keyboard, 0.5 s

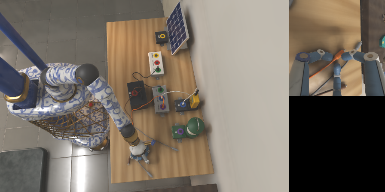R -24 1226 124, 33 82 -47, -48 -28 -83, 24, tips 0 -20 132, 18 10 133, -17 11 132. Base. Camera 2034, -2 93 38, 100 2 0

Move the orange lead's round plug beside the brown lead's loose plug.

> d1 f2 s1 x10 thumb 0 6 1 index -4 -3 0 middle 5 -2 -1
